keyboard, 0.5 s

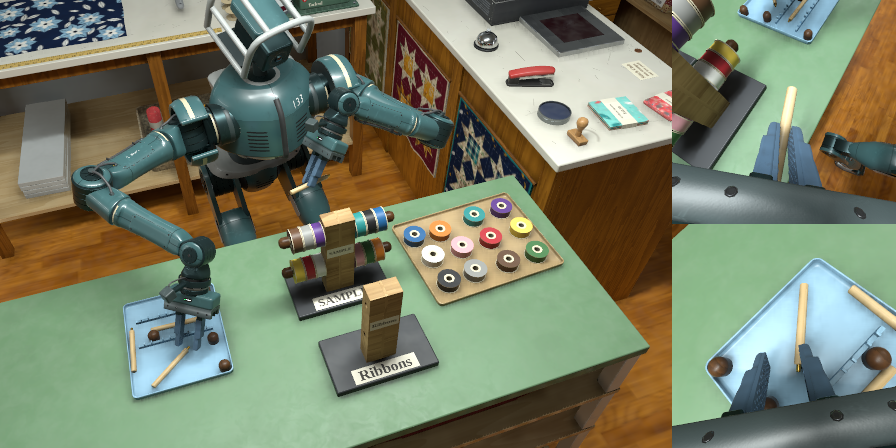R -334 1167 742, -15 82 -56, -96 0 27, 32. L -70 1027 1114, -40 76 -51, -61 19 77, 11. Base. Camera 1219, 0 73 69, 100 1 0

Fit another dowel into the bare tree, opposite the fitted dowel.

R> a4 r2 s3 e4 L> x10
